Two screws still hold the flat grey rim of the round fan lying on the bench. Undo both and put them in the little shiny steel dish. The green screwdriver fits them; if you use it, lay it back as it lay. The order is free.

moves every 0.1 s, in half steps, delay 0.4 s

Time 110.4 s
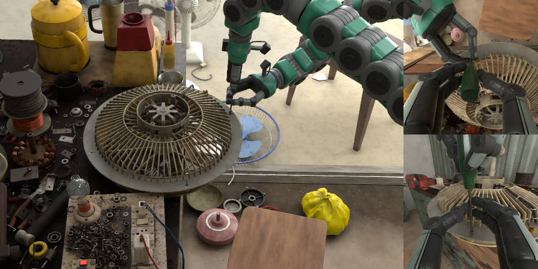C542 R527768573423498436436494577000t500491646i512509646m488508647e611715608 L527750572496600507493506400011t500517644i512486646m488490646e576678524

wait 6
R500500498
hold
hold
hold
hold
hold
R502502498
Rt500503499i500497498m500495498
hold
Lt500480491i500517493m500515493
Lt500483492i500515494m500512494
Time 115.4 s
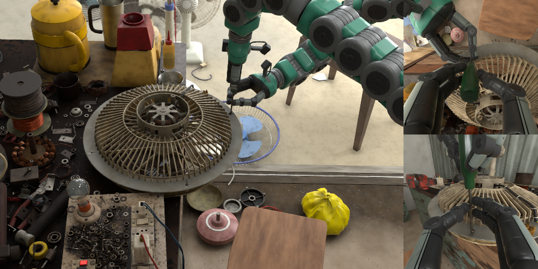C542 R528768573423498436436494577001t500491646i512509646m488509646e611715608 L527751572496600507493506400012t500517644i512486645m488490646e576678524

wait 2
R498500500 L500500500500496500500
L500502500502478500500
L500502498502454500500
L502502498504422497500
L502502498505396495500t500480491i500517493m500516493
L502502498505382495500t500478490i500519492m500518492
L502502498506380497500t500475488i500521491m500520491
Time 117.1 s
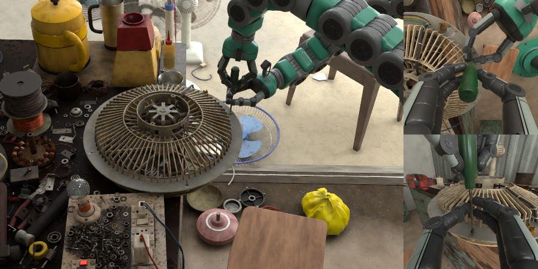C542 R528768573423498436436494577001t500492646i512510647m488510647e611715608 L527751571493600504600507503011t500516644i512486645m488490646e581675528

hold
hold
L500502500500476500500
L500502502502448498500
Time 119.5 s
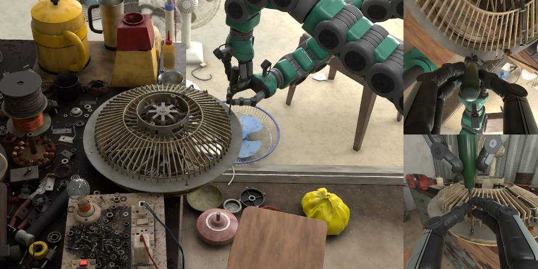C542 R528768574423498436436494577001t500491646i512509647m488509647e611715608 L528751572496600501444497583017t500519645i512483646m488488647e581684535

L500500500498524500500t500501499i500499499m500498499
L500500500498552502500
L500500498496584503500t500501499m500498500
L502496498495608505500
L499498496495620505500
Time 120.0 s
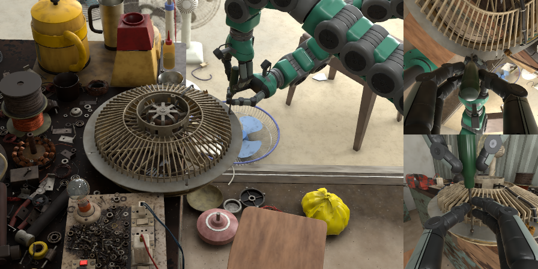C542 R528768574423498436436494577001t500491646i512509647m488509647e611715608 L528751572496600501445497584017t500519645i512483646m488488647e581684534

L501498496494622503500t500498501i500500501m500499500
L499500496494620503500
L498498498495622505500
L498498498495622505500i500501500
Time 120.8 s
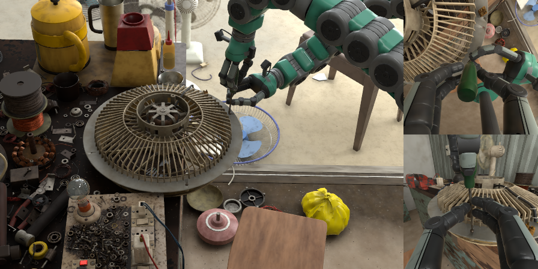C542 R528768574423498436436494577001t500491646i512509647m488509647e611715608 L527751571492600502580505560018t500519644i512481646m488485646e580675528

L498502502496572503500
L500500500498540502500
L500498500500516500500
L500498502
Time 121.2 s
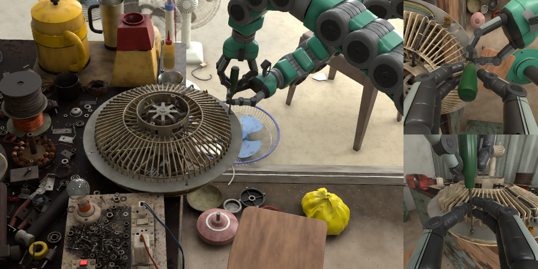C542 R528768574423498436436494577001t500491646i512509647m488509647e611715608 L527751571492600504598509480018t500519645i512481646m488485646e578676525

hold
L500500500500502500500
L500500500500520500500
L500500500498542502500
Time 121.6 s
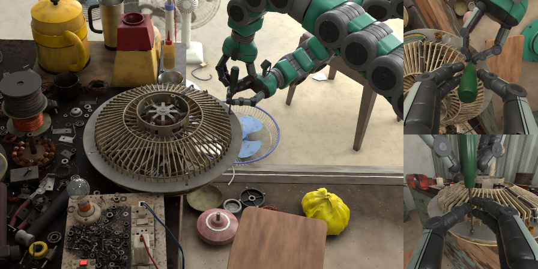C542 R528768574423498436436494577001t500491646i512509647m488509647e611715608 L527751571492600505589509456018t500519645i512482646m488485646e578676524

L498500500496574503500
L496498501494598503500
L496500503494608503500
L498502502494608503500
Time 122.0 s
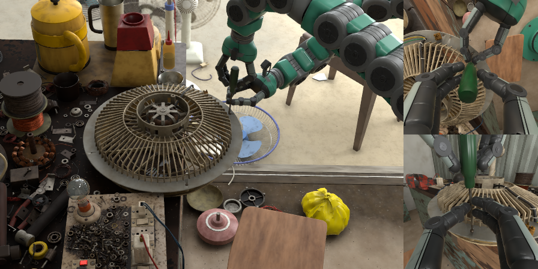C542 R528768574423498436436494577001t500491646i512509647m488509647e611715608 L527751571493600506585509448018t500519645i512482646m488485646e578676524

L498502502494608503500t500499499e482526493
L500502500494608503500e492508501
L501500504494608503500e500498508
L501500504494606503500e500498512
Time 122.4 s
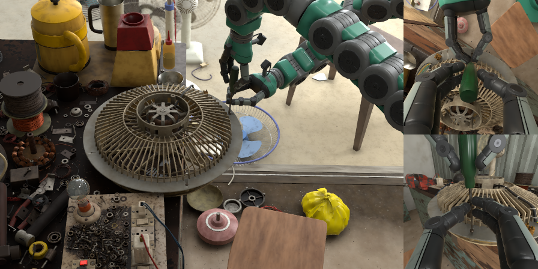C542 R528768574423498436436494577001t500491646i512509647m488509647e611715608 L526750572494600506533508406018t500519645i512482646m488485646e573682522

L500500502494608503500e503498514
L500500502495608505500t500498500e503502514
L502500502495608505500e503502514
L502500502494608503500e503504514
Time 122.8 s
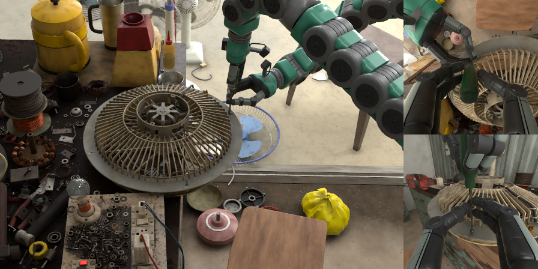C542 R528768574423498436436494577001t500491646i512509647m488509647e611715608 L526751572497600506458504409018t500519644i512482646m488485646e573683523

L504500501494608503500e505504513
L504502501493608505500e504506509
L502502500495596505500e505502507
L500502498496576503500e501504504
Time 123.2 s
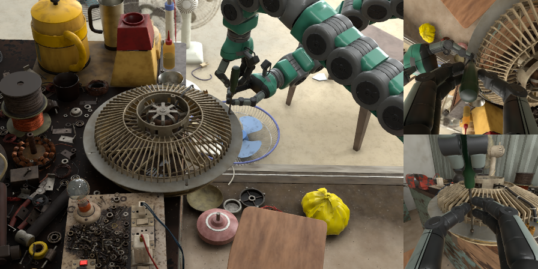C542 R528768574423498436436494577001t500491646i512509647m488509647e611715608 L527750572498600505407500464018t500518644i512482646m488485646e573683525

R500500500t500503499i500498500 L502500500496550501500t500502501i500499500m500504500
Rt500503499e502502491 L500500498498524500500
Ri500499500m500499500 Lt500502501m500504500
Lm500505500
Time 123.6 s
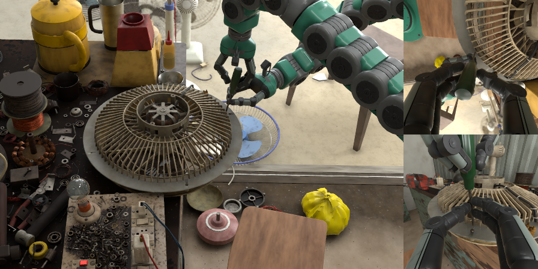C542 R528768574423498436436494577000t500494645i512507646m488506646e611715608 L527750573498600503408497539018t500518644i512482646m488485646e574684527

Rt500502499i500499499 L500500500
Li500499500m500505500
Lm500505500
Ri500499500 Lt500496499i500502500m500502499
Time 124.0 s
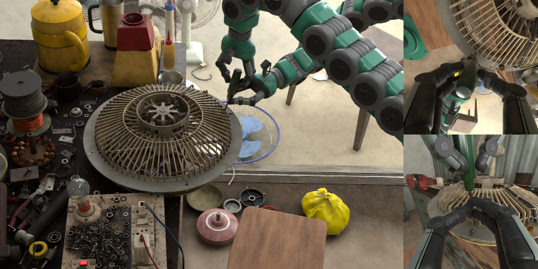C542 R528768573423498436436494577000t500495645i512507646m488506646e611715607 L527750572498600502413497548018t500520645i512481646m488488646e573685527

Lt500485495i500511497m500509496
Lt500496500i500503500m500502500
Lt500498500i500502500m500501500
Lt500489495i500512496m500506497
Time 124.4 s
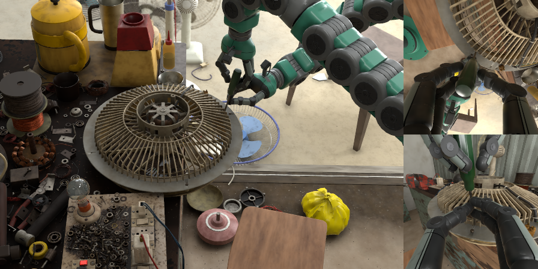C542 R528768574423498436436494577000t500496645i512506646m488506646e611715607 L527750572498600502412497548016t500520646i512480646m488494647e573685527

Lt500478489i500520492m500514492
Lt500476487i500522490m500516491
Lt500477487i500525489m500511494
Lt500479488m500510494
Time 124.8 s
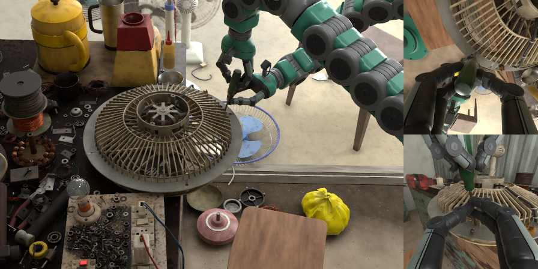C542 R528768574423498436436494577000t500496645i512506646m488506646e611715607 L527750572498600502412497548010t500516645i512481647m488497646e573685527

Lt500479489m500509495
hold
hold
R502500502t500501500i500500499
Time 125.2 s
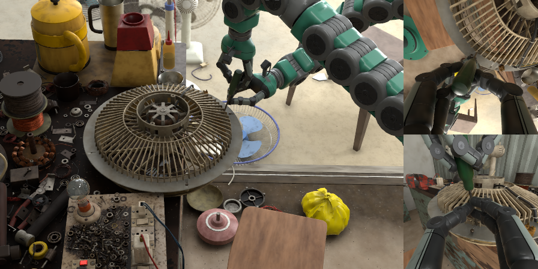C542 R528768574423498436436494577000t500496645i512506646m488506646e611715607 L527751572498600502412497548001t500512643i512481646m488506641e573685527

R505500503t500496500i500504500m500504500
Rt500489501i500508501m500509501
R500500502500500502500t500487501i500510501m500511501
R498498500504500509500t500490500
R496496501505498515500
R494496499506498519500
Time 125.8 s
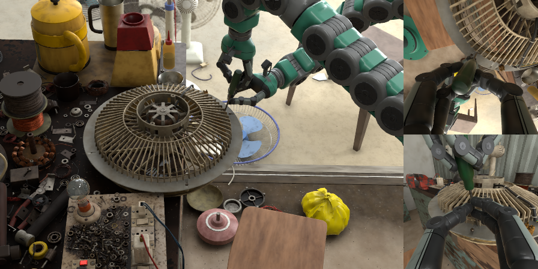C542 R528768574423498436436494577000t500492645i512510646m488509646e612715608 L527751572498600502412497548001t500512643i512481646m488506641e573685527

R491498498506500519500
R491500494504500511500
R488500492
R491500494
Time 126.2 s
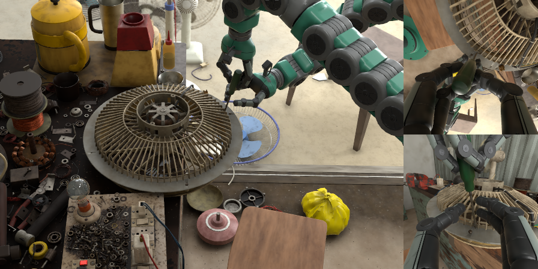C542 R527767574424493435436486576018t500482645i512517647m488517647e611718609 L527750572498600502412497548001t500512643i512481646m488506641e573685527

R495500495
hold
Lt500480490i500526488m500509495
hold
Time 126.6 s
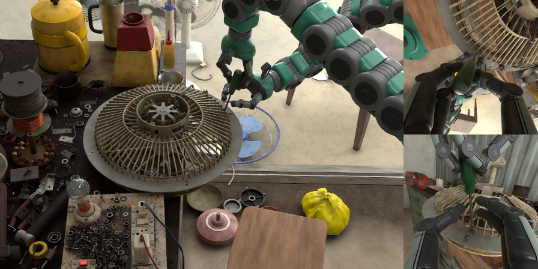C542 R525767573425491435437481575018t500482645i512517647m488517647e610720609 L527751572498600502412497548001t500512643i512481646m488506641e573685527

hold
R498498498
Rt500502500i500497500m500496500
Rt500504500i500495500m500494500
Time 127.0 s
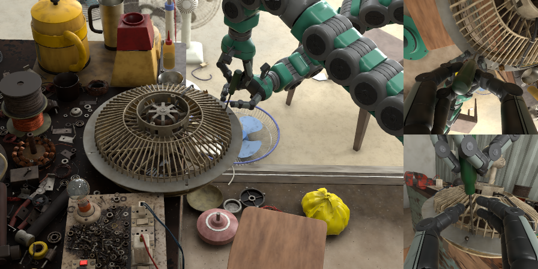C542 R525767572425491435437481575018t500482645i512517647m488517647e610720609 L527751572498600502412497548001t500512644i512481646m488506641e573685527

Rt500504500i500495500
Rt500504501i500495500m500494500
Rt500504501i500495500m500494500
Rt500505500i500495500m500494500
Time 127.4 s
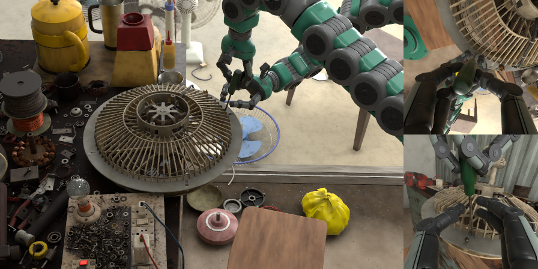C542 R525767572425491435437481575014t500483645i512515647m488514647e610720609 L527751572498600502412497548001t500512644i512481646m488507641e573685527

Rt500506500i500495500m500494500
Rt500506500i500495500
Rt500504498i500497499m500496498
Rt500508495i500493496m500493496
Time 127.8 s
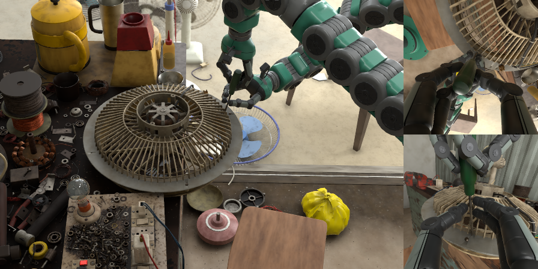C542 R525767572425491435437481575003t500489646i512509647m488508647e610720609 L527751572498600502412497548001t500512644i512481646m488507641e573685527

Rt500513492i500489494m500489494
Li500527488
Rt500512494i500491496m500490495
hold
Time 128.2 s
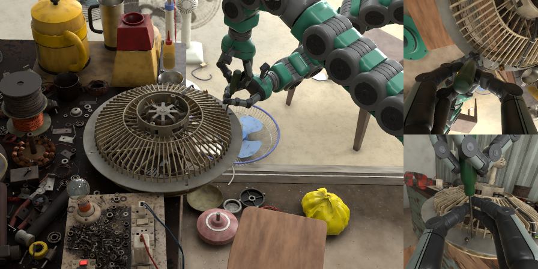C542 R525767572425491435437481575000t500493645i512505646m488504646e610720609 L527751572498600502412497548001t500512644i512481646m488507641e573685527

hold
Rt500503499i500497499m500499499
Rt500496502i500502501m500504501
Rt500490502i500508501m500510501
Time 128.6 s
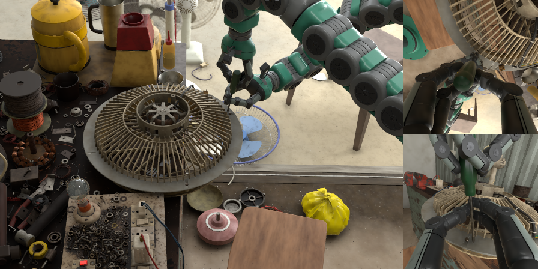C542 R525767572425491435437481575000t500496643i512503645m488502645e610720609 L527750572498600502412497548001t500512644i512481646m488507641e573685527

Rt500485501i500514501m500515501
Rt500482501i500520500m500517501
Rt500489500i500514500
Ri500507500
Rm500503500
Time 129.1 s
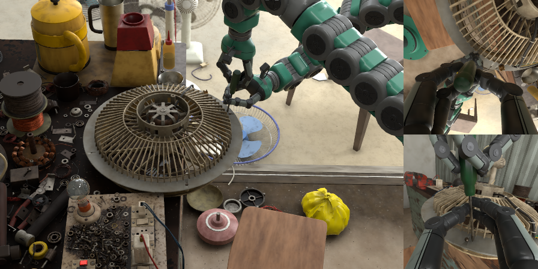C542 R525767572425491435437481575001t500490645i512508646m488508646e610720609 L527751572498600502412497548001t500512644i512481646m488507641e573685527

R500498500
R502494500502502498500m500501500
R504488501505502495500
R506480501510502490500 Lt500480491i500528487
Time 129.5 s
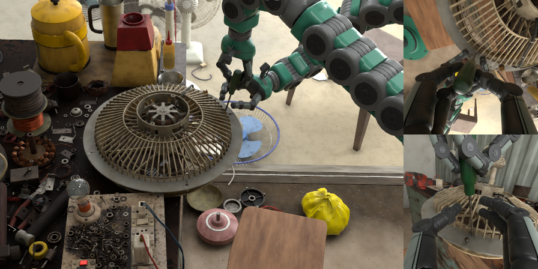C542 R525767572425491435437481575029t500476645i512523646m488522647e610720609 L527751572498600502412497548001t500512644i512481646m488507641e573685527

R509474502512502488500
R511470502512502488500
R508476500510502488500
R506480499509502492500
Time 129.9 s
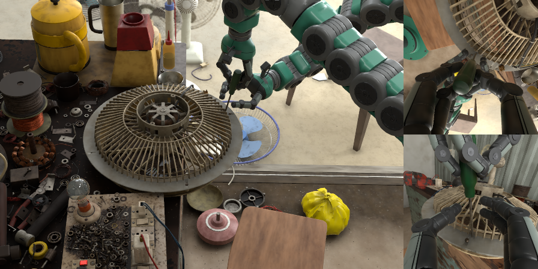C542 R526766572424494436437481576030t500476645i512523646m488523647e610714606 L527751572498600502412497548001t500512644i512481646m488507641e573685527

R504490499505502495500
hold
hold
hold
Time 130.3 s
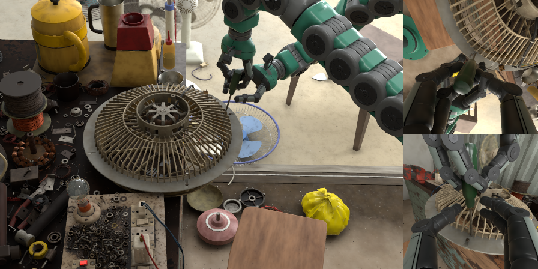C542 R528760573423506437437480575030t500476645i512523646m488523647e612703601 L527750572498600502412497548001t500512644i512481646m488507641e573685527

R498500500496500503500t500501500m500499500
R498502500493498505500t500505499i500496499m500495499
R498504498489498508500t500501500i500499500m500499500
R497506496486496511500t500505499i500496499m500495499
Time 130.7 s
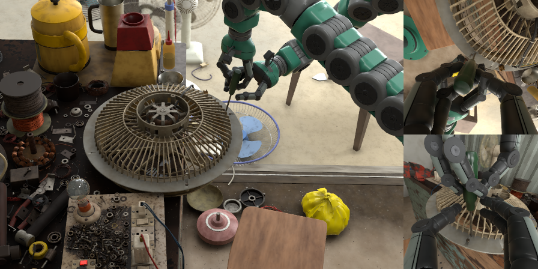C542 R528760573422508437437480575030t500476645i512523646m488523647e612702600 L527750572498600502412497548001t500512644i512481646m488507641e573685527

R497504496487496508500t500499501i500500501m500501501
R498502498491498508500m500501501
R498500498495500505500m500502501
Rt500499500m500501500
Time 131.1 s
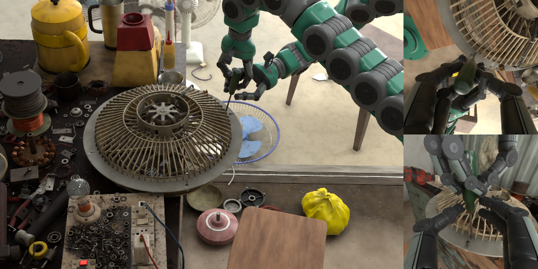C542 R527760572423499436437482576024t500479645i512521646m488520646e611707603 L527750572498600502412497548001t500512644i512481646m488507641e573685527

hold
Rt500503500i500497500m500496500
R500500500t500505500i500494500m500494500
Rt500505500m500494500
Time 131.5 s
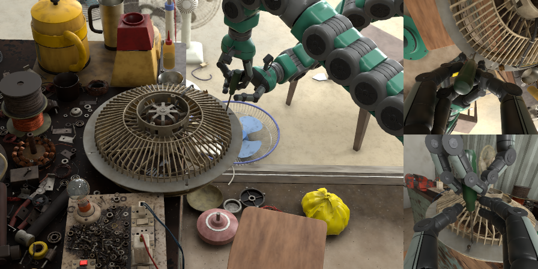C542 R527760572424494436437483576026t500478646i512521647m488521647e611711605 L527750572498600502412497548001t500512644i512481646m488507641e573685527

Rt500505500i500494500m500494500
Rt500505500i500499500m500494500 Li500529486m500509495
Rt500505500i500500499m500494499
Rt500500499m500493499
Rt500499499m500494499
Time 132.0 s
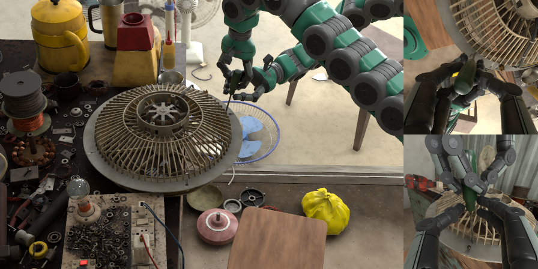C542 R527760572424494436437483576017t500483646i512517647m488516647e611711605 L527750572498600502412497548001t500512644i512481646m488507641e573685527

Rt500502499m500500499
Rt500509497i500494498m500497498
Rt500515495i500490497m500493497
Rt500518492i500487495m500489495
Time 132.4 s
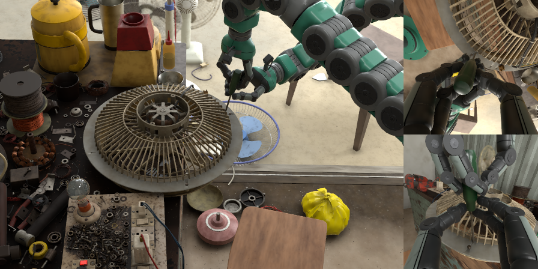C542 R527760572424494436437483576012t500484646i512518647m488509647e611711605 L527750572498600502412497548001t500513644i512481646m488507641e573685527

Rt500516493m500488495
Ri500487495
hold
hold
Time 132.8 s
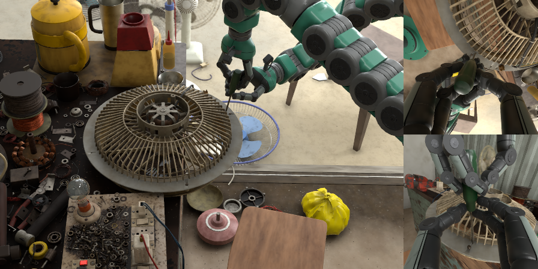C542 R527760572424494435437483576009t500487645i512517646m488509646e611711605 L527750572498600502412497548001t500513644i512481646m488507641e573685527

Lt500489495i500515494m500505497
Lt500499500i500501500m500501500
Lt500501500i500499500m500499500
Lt500501500i500499500m500498500
Lt500502500i500499500m500498500
Lt500502500i500498500m500497500
Lt500509500i500492499m500484502
